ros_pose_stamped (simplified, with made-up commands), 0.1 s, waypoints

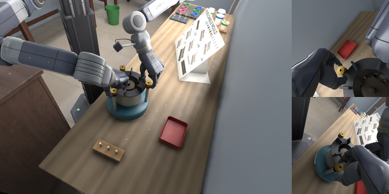R 460 -61 170, 0 0 -100, -55 84 0, 16, tips 15 25 124, 15 68 125, 7 45 63, -11 43 56, -22 41 50. L 489 85 171, -1 1 -100, -97 -24 1, 17, tips 15 -25 124, 15 -68 125, 6 -45 63, -10 -43 56, -22 -42 51. Base. Camera 847 -221 649, -48 41 -77, 55 83 10
right_pose: {position: {x: 0.4601, y: -0.0614, z: 0.1702}, orientation: {x: 0.285, y: -0.958, z: 0.001, w: 0.001}}
right_gripper: {position: 0.0163}
right_thumb: {thumb_x: 0.0151, thumb_y: 0.0253, thumb_z: 0.1243}
right_index: {index_x: 0.0153, index_y: 0.0682, index_z: 0.1255}
right_middle: {middle_x: 0.0066, middle_y: 0.0448, middle_z: 0.0629}
right_ring: {ring_x: -0.0105, ring_y: 0.0425, ring_z: 0.0557}
right_little: {little_x: -0.0221, little_y: 0.0414, little_z: 0.0505}
left_pose: {position: {x: 0.4890, y: 0.0852, z: 0.1710}, orientation: {x: 0.786, y: -0.618, z: -0.005, w: 0.000}}
left_gripper: {position: 0.0166}
left_thumb: {thumb_x: 0.0150, thumb_y: -0.0249, thumb_z: 0.1239}
left_index: {index_x: 0.0148, index_y: -0.0679, index_z: 0.1255}
left_middle: {middle_x: 0.0064, middle_y: -0.0452, middle_z: 0.0625}
left_ring: {ring_x: -0.0102, ring_y: -0.0433, ring_z: 0.0557}
left_little: {little_x: -0.0219, little_y: -0.0418, little_z: 0.0509}
base: {forward: 0.0000, left: 0.0000, turn_left: 0.000}

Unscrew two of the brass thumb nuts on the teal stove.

right_pose: {position: {x: 0.4594, y: -0.0614, z: 0.1707}, orientation: {x: 0.172, y: -0.985, z: -0.001, w: 0.001}}
right_gripper: {position: 0.0198}
right_thumb: {thumb_x: 0.0148, thumb_y: 0.0222, thumb_z: 0.1243}
right_index: {index_x: 0.0152, index_y: 0.0714, index_z: 0.1255}
right_middle: {middle_x: 0.0066, middle_y: 0.0439, middle_z: 0.0669}
right_ring: {ring_x: -0.0105, ring_y: 0.0425, ring_z: 0.0586}
right_little: {little_x: -0.0221, little_y: 0.0404, little_z: 0.0535}
left_pose: {position: {x: 0.4896, y: 0.0852, z: 0.1711}, orientation: {x: 0.709, y: -0.706, z: -0.004, w: 0.000}}
left_gripper: {position: 0.0194}
left_thumb: {thumb_x: 0.0152, thumb_y: -0.0230, thumb_z: 0.1240}
left_index: {index_x: 0.0148, index_y: -0.0697, index_z: 0.1255}
left_ring: {ring_x: -0.0103, ring_y: -0.0436, ring_z: 0.0554}
left_little: {little_x: -0.0215, little_y: -0.0418, little_z: 0.0509}
base: {forward: 0.0007, left: 0.0001, turn_left: -0.001}
